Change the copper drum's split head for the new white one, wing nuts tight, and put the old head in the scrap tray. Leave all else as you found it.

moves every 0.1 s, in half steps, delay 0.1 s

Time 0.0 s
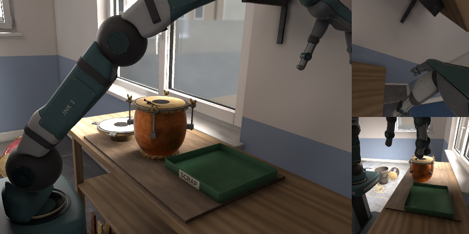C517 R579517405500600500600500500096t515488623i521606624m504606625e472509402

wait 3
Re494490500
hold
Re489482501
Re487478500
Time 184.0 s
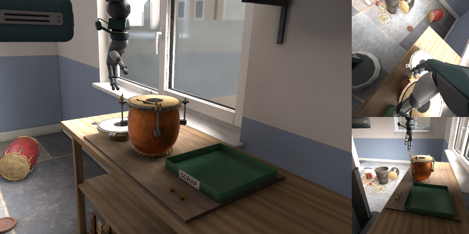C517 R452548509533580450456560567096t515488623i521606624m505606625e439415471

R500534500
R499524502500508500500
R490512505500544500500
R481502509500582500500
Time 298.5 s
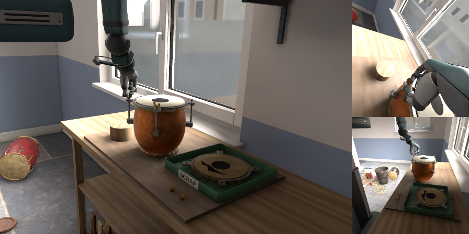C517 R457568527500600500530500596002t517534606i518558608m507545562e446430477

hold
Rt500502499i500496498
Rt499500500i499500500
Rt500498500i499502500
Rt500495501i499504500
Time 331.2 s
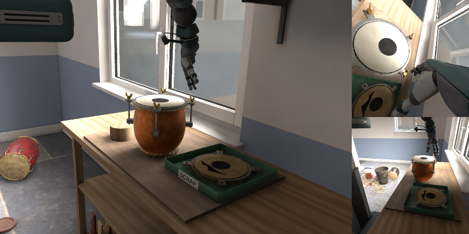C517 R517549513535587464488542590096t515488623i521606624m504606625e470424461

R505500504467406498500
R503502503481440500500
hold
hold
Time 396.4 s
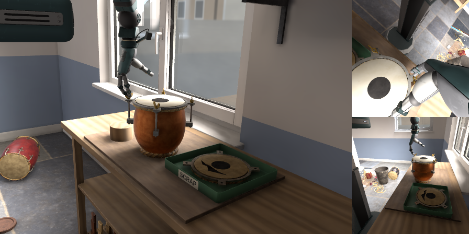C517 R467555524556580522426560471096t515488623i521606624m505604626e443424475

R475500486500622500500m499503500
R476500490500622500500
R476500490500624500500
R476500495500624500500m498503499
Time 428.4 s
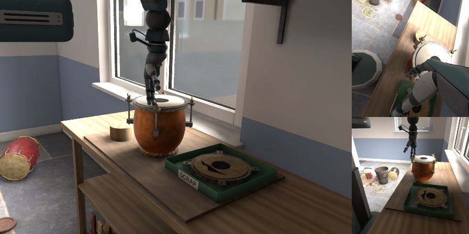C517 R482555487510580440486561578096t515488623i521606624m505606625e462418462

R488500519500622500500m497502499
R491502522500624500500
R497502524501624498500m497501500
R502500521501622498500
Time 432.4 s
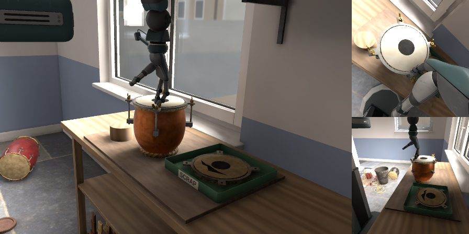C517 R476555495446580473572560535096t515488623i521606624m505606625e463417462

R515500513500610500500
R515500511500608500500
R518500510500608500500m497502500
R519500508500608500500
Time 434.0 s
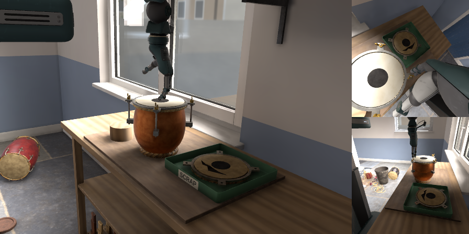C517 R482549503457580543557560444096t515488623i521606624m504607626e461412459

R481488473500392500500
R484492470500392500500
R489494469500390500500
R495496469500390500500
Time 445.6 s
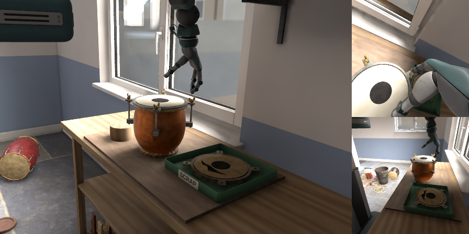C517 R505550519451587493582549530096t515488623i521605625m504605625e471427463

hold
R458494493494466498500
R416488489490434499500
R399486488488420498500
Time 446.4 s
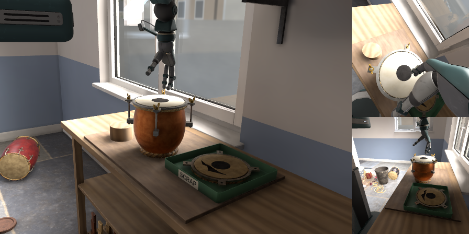C517 R480548515475584453540554574096t515488623i521604625m504606625e457420467

R412504500489414501500
R413508505491412501500
R420510507491418501500
R450508506496448501500
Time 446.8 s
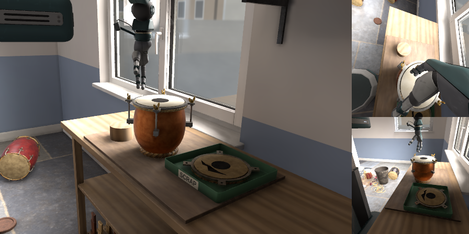C517 R465548515505581442495558581096t515488623i521604625m504606625e449420471

R482504503
R500500500500498500500
R502500499
R500502500
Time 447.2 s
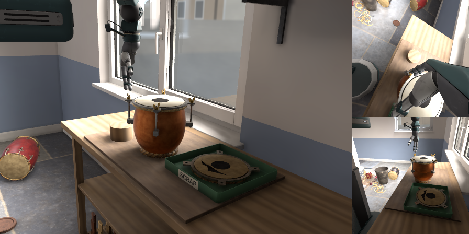C517 R459549516518580443476560576096t515488623i521604625m504606625e444420473

R500516500
R501530498
R502530499
R500522500500508500500
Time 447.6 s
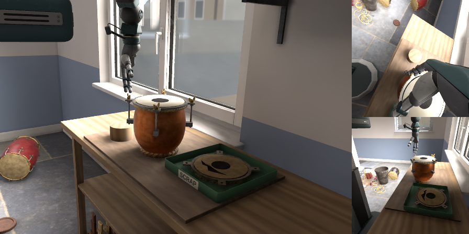C517 R459553516518580443476560576096t515488623i521604625m504606625e445424474

R487510500500546500500
R475502501500588500500
R470500503500610500500
R470500510500614500500
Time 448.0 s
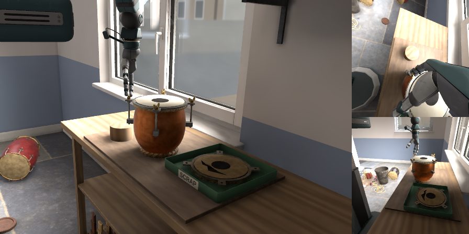C517 R456555516498580440502560580096t515488623i521604625m503606625e445424475

R472500516500616500500
R475500521500614500500m501500500
R482502526500614500500i500505499
R487502529500616500500i500506498
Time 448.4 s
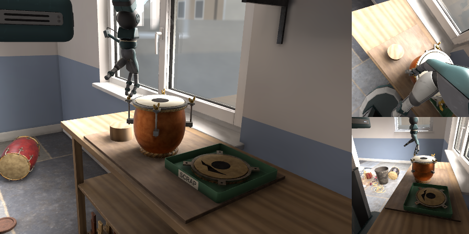C517 R448555521451580466566560546096t515488623i521602626m503609624e443423475

R494502532500616500500m501497501
R500504527498600499500i499509497m501495502
R501502504498520499500i499511496m501494502
R498500480500436500500i499513495m501493502
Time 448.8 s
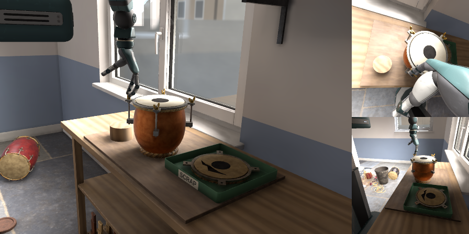C517 R446555528440580505580560494096t515487623i522599626m504611624e442423475

R503492470500390500500i499513495m501492502
R510484468500384500500i499511495m501491502
R511474476500408500500i500509496m500492502
R509470484500438500500i501504498m500499500
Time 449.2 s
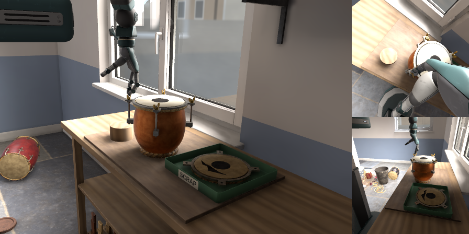C517 R447553521448580470569560541096t515487623i520608623m505605626e443421474

R505478491498468499500i501498501m499503499
Ri501497501m499504499
Ri500497501m499503499
hold
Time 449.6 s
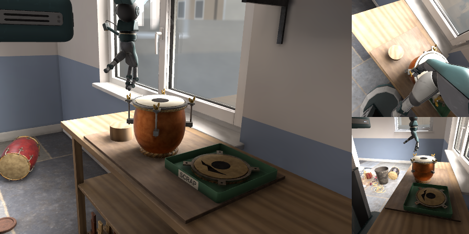C517 R449549519459580456554560559096t515487623i521607624m504605625e443418472

R502494499500500500500m500501500
R510462495504500499500
R523432486511500497500
R553440464526500491500
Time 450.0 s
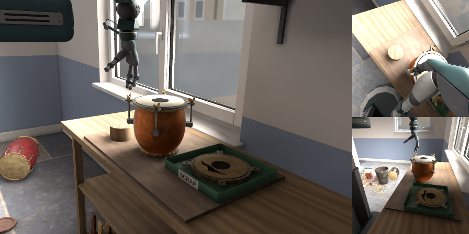C517 R450546519459580456554560559096t515487623i521606624m504606625e443416470

R583470442536498484500
R595492429542498478500
R593500422542498471500
R587504416540498466500
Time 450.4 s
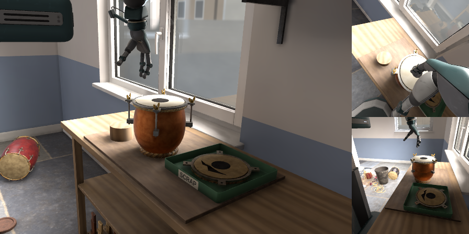C517 R467538507472594481560533573096t515487623i521606624m504606625e450402455

R581504412537500461500
R578506409534502458500
R569506412528502456500
R543504442515502471500
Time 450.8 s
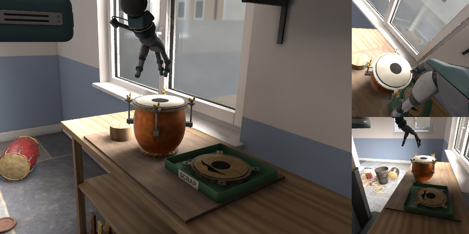C517 R484539490500600506564495576096t515487623i521606624m504606625e460403449

hold
R504502495501500498500
hold
R502502499
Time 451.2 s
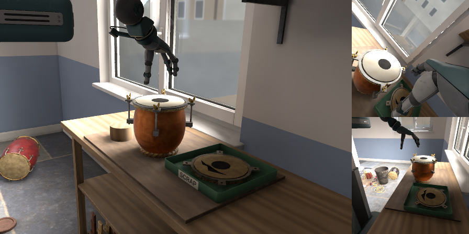C517 R488540485509599511564486575096t515487623i521606624m504606625e462404449

hold
hold
hold
hold
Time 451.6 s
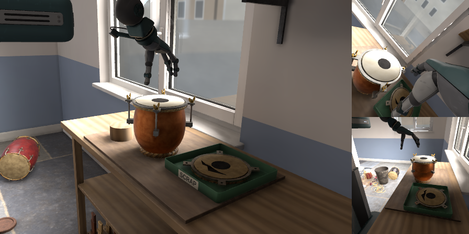C517 R488540485509599510564486575096t515487623i521606624m504606625e462404449

hold
hold
hold
hold
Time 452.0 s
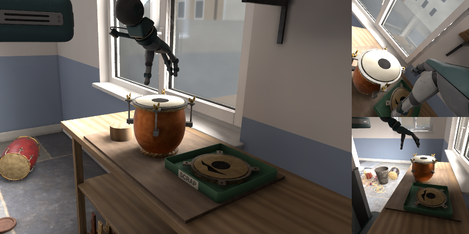C517 R488540485509599510564486575096t515487623i521606624m504606625e462404449

hold
hold
hold
hold
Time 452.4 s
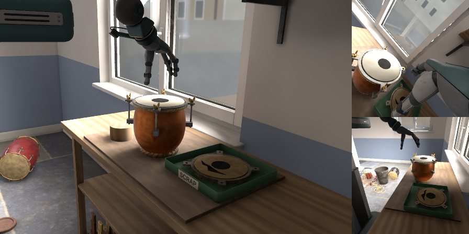C517 R488540485509599510564486575096t515487623i521606624m504606625e462404449

done
